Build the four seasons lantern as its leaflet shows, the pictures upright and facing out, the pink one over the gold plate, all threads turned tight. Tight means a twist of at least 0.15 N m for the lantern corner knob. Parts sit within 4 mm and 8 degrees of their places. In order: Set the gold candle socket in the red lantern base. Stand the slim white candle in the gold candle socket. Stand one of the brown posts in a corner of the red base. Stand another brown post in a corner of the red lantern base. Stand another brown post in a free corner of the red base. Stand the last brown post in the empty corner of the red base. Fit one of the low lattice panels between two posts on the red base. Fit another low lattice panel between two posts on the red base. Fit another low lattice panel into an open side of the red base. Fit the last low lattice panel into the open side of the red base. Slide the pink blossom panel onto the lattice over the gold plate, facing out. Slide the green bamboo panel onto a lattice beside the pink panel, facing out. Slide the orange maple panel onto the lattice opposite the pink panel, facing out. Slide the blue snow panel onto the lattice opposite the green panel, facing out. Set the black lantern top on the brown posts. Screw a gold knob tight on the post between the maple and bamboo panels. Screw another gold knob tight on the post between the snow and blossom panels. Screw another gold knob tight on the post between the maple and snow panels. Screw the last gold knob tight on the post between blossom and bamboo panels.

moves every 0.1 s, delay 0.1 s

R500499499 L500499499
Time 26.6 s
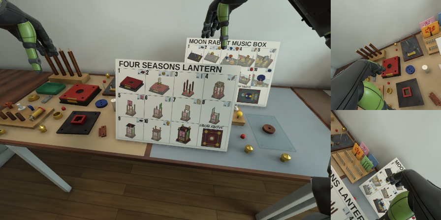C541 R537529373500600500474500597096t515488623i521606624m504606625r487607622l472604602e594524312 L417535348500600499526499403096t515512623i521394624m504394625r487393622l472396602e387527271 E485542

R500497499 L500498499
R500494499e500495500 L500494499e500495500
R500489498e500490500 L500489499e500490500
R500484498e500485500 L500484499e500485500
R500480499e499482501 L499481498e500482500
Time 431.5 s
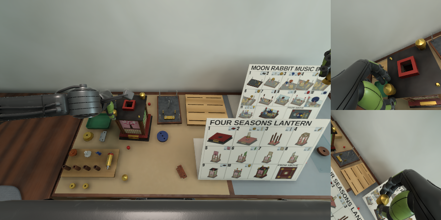C555 R598553319500600500460500591018t515528624i523561626m506561626r490543556l478542551e634545238 L447613333500600501539501408036t515479624i524428625m506428626r490459566l479461559e383557290 E500555

L499498499500476501500t500495499i500502499m500503499r500500499l500500499e520501519
Lt500502500i500499500m501499500r500500501l500500501
L498499498i500499500
Li500499501
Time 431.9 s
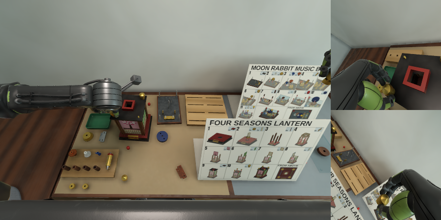C555 R598553318499600500460500591018t515528624i523561626m506561626r490543556l478542551e633545237 L447613332499600501572501431029t515474624i524430625m506430625r490460566l478461559e391558299 E500555

hold
Lt500497500i500504500m500504500
L500499500499500500500t500496500i500506500e501495502
L499499499m500505500e501493502
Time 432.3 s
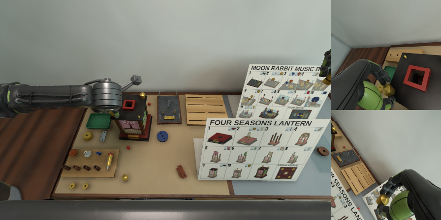C555 R598553318499600500460500591018t515528624i523561626m506561626r490543556l478542551e633545238 L447613332499600500572501431028t515475624i524431625m507431625r490460566l478461560e392557299 E500555

L499499499499500500500t500497500i500505500m500505500e501493502
Lt500497500i500506500m500505500e501493502
L499499499500501500500t500500501i500506500m500505500
Lt500499500i500501500m500501500
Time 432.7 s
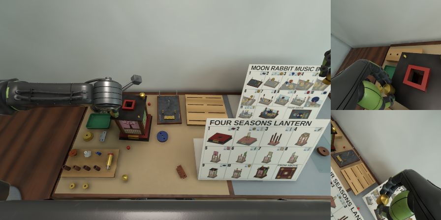C555 R598553318499600500460500591018t515528624i523561626m506561626r490543556l478542551e633545238 L447613332499600499572500431020t515473624i524438626m507437625r490460566l478461560e392555300 E500555

L499500499500501500500t500493498i499501499m499501499r500500499l500500499
L499500499500504500500t501488496i499503498m499502498r500500497l501500497
L499500499500521500500t501488497i499505498m500504498
L499499499500541499500i499507498m500506498r500500497l501499497
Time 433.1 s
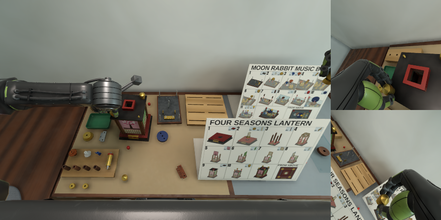C555 R598553318499600500460500591018t515528624i523561626m506561626r490543556l478542551e633545238 L447613332499600499570500429019t515471624i524437625m506437625r490459565l479461559e391554299 E500555

L498499498501551499500r500500497
L498499498501554500500t500490498l500500498
L499499499501553500500m500504499r500500497l500500498
L499499499500549499500
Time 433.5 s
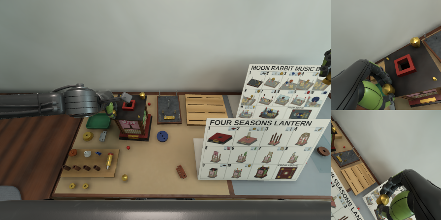C555 R598553318499600500460500591018t515528624i523561626m506561626r490543556l478542551e634545238 L447614332498600499500499400018t516471624i524438625m506438625r490460561l479460555e376551280 E500555

L499499499500545499500t499490497i499505498r500500497l500499498
L499499500501540499500e491490483
L499499500501536499500r499499498l500499498
L498499500501534499500
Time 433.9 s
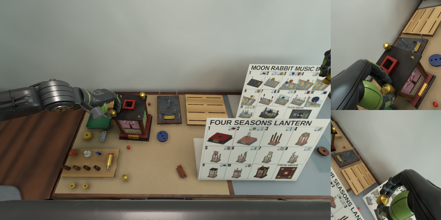C555 R598553319499600500460500591018t515528624i523561626m506561626r490543556l478542551e634545238 L447614332499600500441499419018t516471624i524438625m506438625r490460558l479459553e371547272 E500555

L499499500501534500500
L499499500500534500500m500505498r500499499l500499499
L499499499500536500500
L500499499500540500500e509514516
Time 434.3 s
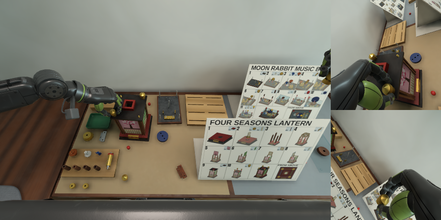C555 R598553319499600500460500591018t515528624i523561626m506561626r490543556l478542551e634545238 L447614332499600500412499452018t516470624i524438625m506438625r490459557l478458552e372547273 E500555

Re500500500 L500499498501545500500t498490497r500499499
L500499498500549499500
L500499499500553500500e524504537
L500499499501554500500
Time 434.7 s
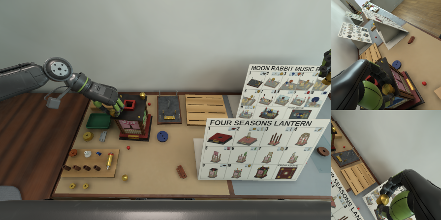C555 R598553318500600500460500591018t515528624i523561626m506561626r490543556l478542551e634545238 L447614332500600500403500524018t515471624i524438625m506438625r490457556l478458551e380552287 E500555

L500499499501554500500
L500499499500555500500e534499536
L499499499500555501500e534493532
L499499499501555501500
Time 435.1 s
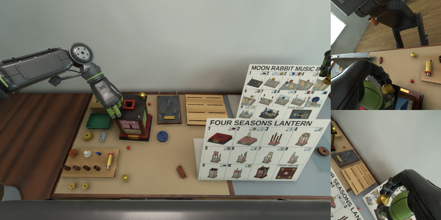C555 R598553318499600500460500591018t515528624i523561626m506561626r490543556l478542551e634544237 L447614332502600500449501586018t515471624i524438625m506438625r490457556l478458551e393552301 E500555

Rt500511497i500494498m499494497 L499499499501554501500e530493523
L499499500501554501500e527488519
L499499500501555501500e527479517
L499499499501554501500e523475513
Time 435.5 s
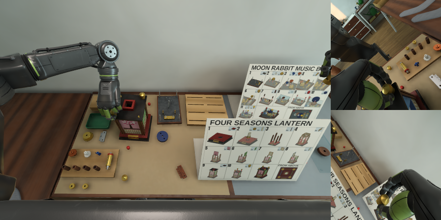C555 R598553318499600500460500591018t515528624i524561625m505561625r490543556l478542551e633544238 L447613332502600499526501596018t515471624i524438625m506438625r490457556l478458551e405546309 E500555

L498499499501552501500t500492498i500504499m500504498e517475508
L498499499500534500500t500497500i500502500m500502500
Lt500501500i500499500m500499500
Lt500503500i500497500m500497500
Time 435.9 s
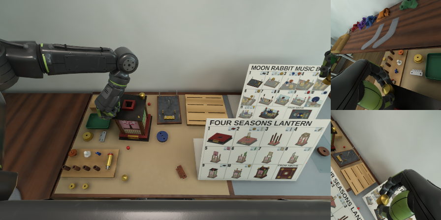C555 R598553318499600500460500591018t515528624i525560625m505561625r490543556l478542551e633545238 L447613332501600498576501565019t515472624i524438625m506437625r490457556l478458551e409541311 E500555

L498499500501499500500t500504500i500495500m500495500
Lt500507500i500491500m500490500r500502503l500500502
L500499499500496500500t500505500m500493500r500502506l501502505
L500499498500479500500r500501504l501504505
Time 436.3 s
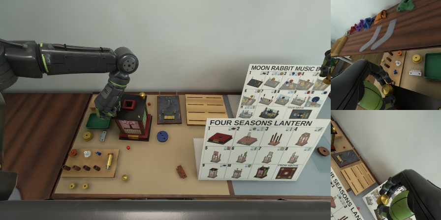C555 R598553318499600500460500591018t515528624i525560625m505561625r490543556l478542551e633545238 L447613332501600499576500565029t515476624i524432625m506431625r490458556l478458551e409541311 E500555

L499500499500459500500r500500502l501502505e493507497
L498500499500448499500r500500502l500500503
L498499499500446499500l500500503e483505491
L498500498499446499500r500500502
